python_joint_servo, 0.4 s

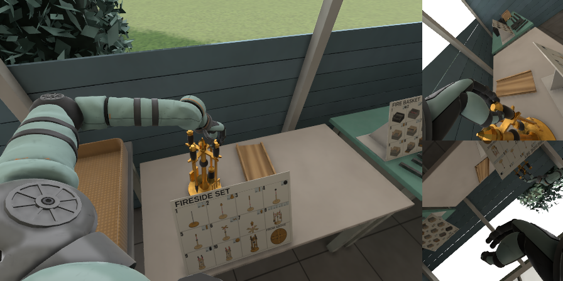R joints -15 65 4 109 -22 13 -12, 459 -438 438, 97 -26 -1, 26 96 -5, 16, tips 13 25 105, 20 54 105, 6 53 105. L joints 48 73 -59 107 70 -58 58, 489 291 338, -1 0 -100, -98 21 1, 16, tips 13 -25 104, 20 -53 106, 5 -55 105. Torso joints 410. Base. Head 32 44. Camera 64 43 830, 61 38 -69, 53 -85 0
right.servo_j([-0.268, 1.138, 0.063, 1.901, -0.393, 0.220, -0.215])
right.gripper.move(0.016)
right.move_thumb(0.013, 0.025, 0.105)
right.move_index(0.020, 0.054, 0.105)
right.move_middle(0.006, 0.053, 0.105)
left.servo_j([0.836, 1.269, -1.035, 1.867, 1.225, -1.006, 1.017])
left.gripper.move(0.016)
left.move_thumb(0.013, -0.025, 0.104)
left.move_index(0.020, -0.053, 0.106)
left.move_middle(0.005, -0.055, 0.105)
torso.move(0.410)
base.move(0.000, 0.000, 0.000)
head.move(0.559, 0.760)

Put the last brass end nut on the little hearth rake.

right.servo_j([-0.267, 1.139, 0.062, 1.903, -0.392, 0.216, -0.214])
right.move_middle(0.006, 0.054, 0.105)
left.servo_j([0.849, 1.208, -0.976, 1.531, 2.133, -1.044, -0.479])
left.gripper.move(0.002)
left.move_thumb(0.015, -0.045, 0.097)
left.move_index(0.019, -0.042, 0.102)
left.move_middle(0.005, -0.045, 0.101)
base.move(0.000, 0.000, 0.001)
head.move(0.557, 0.760)
